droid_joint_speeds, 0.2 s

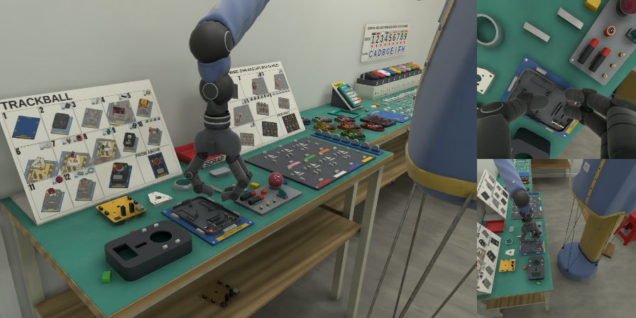R joints 93 19 -115 118 -67 -8 -6, 570 1 42, -2 0 -100, -98 -20 2, 23, tips 0 -24 157, 15 22 160, -15 22 159. Torso joints 741. Camera 165 733 483, 40 -83 -38, -90 -44 3

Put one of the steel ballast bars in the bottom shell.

[0.15, 0.22, -0.19, -0.05, 0.19, 0.06, -1.80, 0.89, 0.000, -0.008, 0.012, 0.000, -0.009, 0.009, 0.000, -0.007, 0.009, -0.007]
